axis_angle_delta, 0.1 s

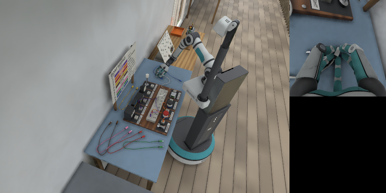R 585 184 824, 0 72 -70, 95 -21 -22, 23, tips 0 -20 147, 19 -6 147, 12 16 147, -11 16 146, -18 -6 146. Base. Camera -632 1113 2196, 55 -35 -76, -49 -87 4

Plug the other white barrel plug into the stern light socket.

position: 0.0 0.0 -0.3; rotation: 0.18 0.47 -0.87 0.1; gripper: 1.1; thumb: 0.0 0.6 0.0; index: -0.5 0.2 -0.1; middle: -0.3 -0.4 -0.1; ring: 0.3 -0.5 0.0; little: 0.5 0.2 0.0
